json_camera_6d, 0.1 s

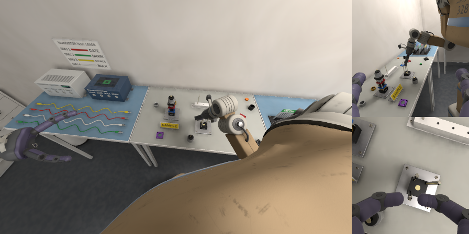R 157 8 649, -7 20 98, 99 -13 10, 17, tips 0 -17 130, 0 17 130. L -318 51 348, 96 -19 22, 28 85 -46, 126, tips 0 75 146, 0 -74 147. Base. Camera 646, 0 -58 -81
{"right": {"position": [0.157, 0.008, 0.649], "rotation": [-0.147, -0.970, 0.192, 0.986, -0.130, 0.101], "gripper": 0.017, "thumb": [0.000, -0.017, 0.130], "index": [0.000, 0.017, 0.130]}, "left": {"position": [-0.318, 0.051, 0.348], "rotation": [0.102, -0.498, -0.861, 0.278, 0.846, -0.456], "gripper": 0.126, "thumb": [0.000, 0.075, 0.146], "index": [0.000, -0.074, 0.147]}, "base": [0.000, 0.000, 0.000]}

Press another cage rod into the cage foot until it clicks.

{"right": {"position": [0.156, 0.007, 0.650], "rotation": [-0.147, -0.970, 0.192, 0.986, -0.130, 0.101], "gripper": 0.007, "thumb": [0.000, -0.011, 0.130], "index": [0.000, 0.012, 0.130]}, "left": {"position": [-0.318, 0.051, 0.348], "rotation": [0.102, -0.499, -0.861, 0.278, 0.845, -0.457], "gripper": 0.126, "thumb": [0.000, 0.075, 0.146], "index": [0.000, -0.074, 0.147]}, "base": [0.000, 0.000, 0.000]}
